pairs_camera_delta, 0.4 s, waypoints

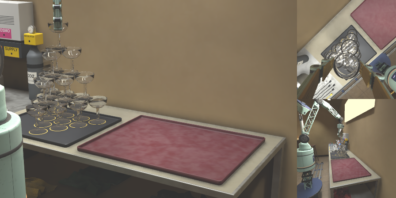R -377 -315 2020, -1 96 26, 15 26 -95, 85. Base. Camera 1459, 1 -96 -27

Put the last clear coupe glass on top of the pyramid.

position x=+0 y=+0 z=+0 rotation rx=+0.2 ry=+0.0 rz=-0.1 grip=+21 | base forward=+0 left=+0 turn_left=+0.0
